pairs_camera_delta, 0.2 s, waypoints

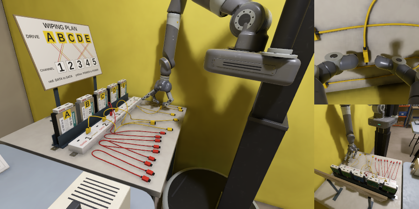R 24 -3 1066, -13 90 41, -88 -29 36, 25, tips 0 -25 158, 30 125 157, 0 23 160, -30 124 157. Base. Camera 454, 8 -92 -39

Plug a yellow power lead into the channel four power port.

position x=+0 y=+3 z=+7 rotation rx=+0.3 ry=-3.7 rz=-1.6 thumb thumb_x=+0 thumb_y=+0 thumb_z=+0 index index_x=+0 index_y=+0 index_z=+0 middle middle_x=+0 middle_y=+0 middle_z=+0 ring ring_x=+0 ring_y=+0 ring_z=+0 | base forward=+0 left=+0 turn_left=+0.0
